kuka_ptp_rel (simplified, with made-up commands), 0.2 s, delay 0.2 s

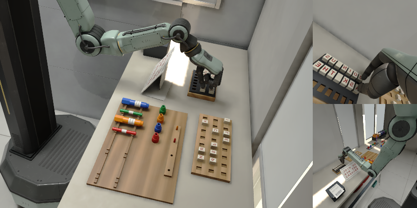R joints -11 16 99 -3 -72 4, 688 128 68, 10 1 -99, 99 12 10, 3, tips 20 40 149, 21 72 150, 8 52 90, -13 48 79. Torso joints 638. Base. Camera 767 -869 805, -20 72 -67, 93 36 11

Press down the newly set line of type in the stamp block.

PTP_REL {A1 0.15, A2 2.33, A3 -0.42, A4 0.42, A5 -5.20, A6 -0.23}
GRIP(2.3)
